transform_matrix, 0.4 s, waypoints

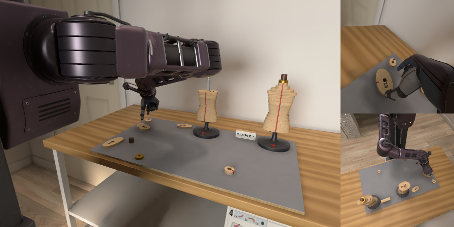R 540 15 76, -3 19 -98, 99 15 0, 39, tips 13 4 105, 13 74 105, 5 36 63, -8 34 56, -18 33 50. Base. Camera -207 -421 360, 87 37 -31, 39 -92 -1
matrix: -0.150 0.988 -0.030 0.540 0.969 0.153 0.195 0.015 0.197 0.000 -0.980 0.076; gripper: 0.039; thumb: 0.013 0.004 0.105; index: 0.013 0.074 0.105; middle: 0.005 0.036 0.063; ring: -0.008 0.034 0.056; little: -0.018 0.033 0.050
base: 0.000 0.000 0.000

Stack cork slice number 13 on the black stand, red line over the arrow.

matrix: 0.362 0.924 0.121 0.536 0.873 -0.382 0.302 0.014 0.325 -0.003 -0.946 0.073; little: -0.018 0.033 0.051
